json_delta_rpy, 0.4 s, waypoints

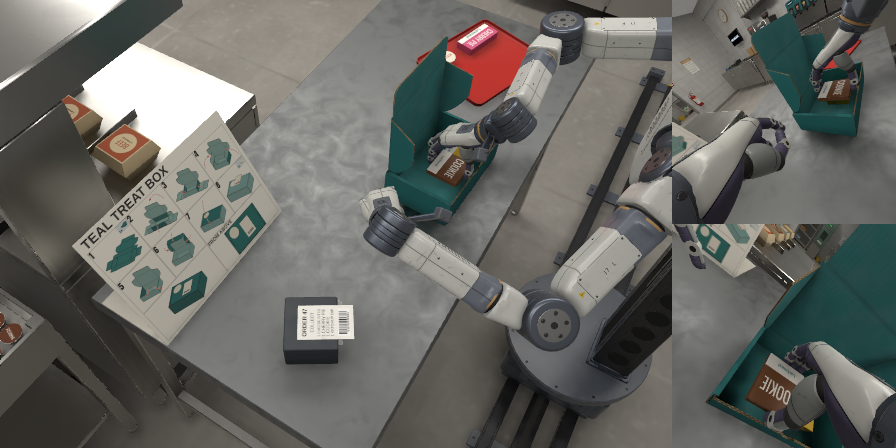R 487 189 957, 0 0 -100, 100 -6 0, 75, tips 15 3 125, 21 93 126, 4 93 126, -12 93 122, -28 103 103. L 516 431 997, -1 -24 -97, -66 73 -17, 0, tips 33 -78 94, 29 -110 121, 6 -40 64, -10 -37 59, -22 -38 54. Base. Camera 226 1114 2010, 31 -49 -81, -85 -53 0

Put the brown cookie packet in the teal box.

{"right": {"position": {"x": 26.9, "y": -1.4, "z": -34.3}, "rotation": {"roll": 0.2, "pitch": -0.2, "yaw": 0.3}, "grip": 0.63, "thumb": {"thumb_x": 0.2, "thumb_y": 14.0, "thumb_z": 0.3}, "index": {"index_x": 0.1, "index_y": -7.0, "index_z": 0.7}, "middle": {"middle_x": 0.1, "middle_y": -5.5, "middle_z": -0.1}, "ring": {"ring_x": 0.2, "ring_y": -1.6, "ring_z": 0.1}, "little": {"little_x": 0.0, "little_y": 0.1, "little_z": -0.1}}, "left": {"position": {"x": 0.2, "y": 0.2, "z": -0.2}, "thumb": {"thumb_x": 0.0, "thumb_y": 0.1, "thumb_z": 0.4}, "index": {"index_x": -0.1, "index_y": -0.2, "index_z": 0.0}, "middle": {"middle_x": 0.0, "middle_y": 0.0, "middle_z": -0.1}, "ring": {"ring_x": -0.1, "ring_y": -0.2, "ring_z": -0.1}, "little": {"little_x": 0.5, "little_y": -0.3, "little_z": 0.2}}}
